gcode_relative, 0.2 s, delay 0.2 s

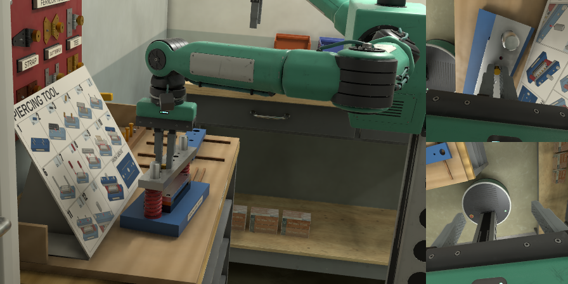R 408 -203 341, 0 1 -100, 0 -100 -1, 110. L 506 526 141, 0 2 -100, 100 3 0, 10. Base. Camera 254 1670 566, 13 -94 -31, -99 -16 6

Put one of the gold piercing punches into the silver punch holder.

T2 G91 G1 X0.7 Y1.8 Z-0.3 A0.0 B0.0 C0.0 S0.4
